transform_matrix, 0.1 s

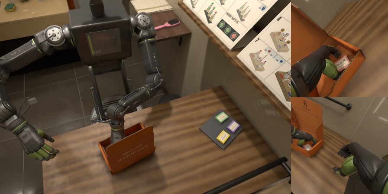R 514 -315 992, 4 37 -93, 95 26 14, 50, tips 15 14 124, 21 79 125, 4 79 125, -12 80 122, -27 81 109. L 550 -69 838, 0 0 -100, -98 20 0, 63, tips 15 -8 125, 24 -88 125, 7 -85 125, -10 -41 62, -21 -40 56. Base. Camera 895 -55 1734, -56 20 -81, 30 95 3
right matrix: -0.297 0.954 0.039 0.514 0.893 0.263 0.365 -0.315 0.338 0.143 -0.930 0.992; gripper: 0.050; thumb: 0.015 0.014 0.124; index: 0.021 0.079 0.125; middle: 0.004 0.079 0.125; ring: -0.012 0.080 0.122; little: -0.027 0.081 0.109
left matrix: -0.204 -0.979 -0.003 0.550 -0.979 0.204 -0.005 -0.069 0.005 0.002 -1.000 0.838; gripper: 0.063; thumb: 0.015 -0.008 0.125; index: 0.024 -0.088 0.125; middle: 0.007 -0.085 0.125; ring: -0.010 -0.041 0.062; little: -0.021 -0.040 0.056
base: 0.000 0.000 0.000

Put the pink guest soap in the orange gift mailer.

right matrix: -0.297 0.954 0.038 0.514 0.893 0.263 0.364 -0.315 0.338 0.142 -0.930 0.992; index: 0.022 0.079 0.125; middle: 0.004 0.080 0.125
left matrix: -0.204 -0.979 -0.003 0.548 -0.979 0.204 -0.005 -0.070 0.005 0.002 -1.000 0.867; gripper: 0.058; thumb: 0.015 -0.013 0.125; index: 0.024 -0.085 0.126; middle: 0.007 -0.083 0.125; ring: -0.010 -0.040 0.065; little: -0.021 -0.040 0.060
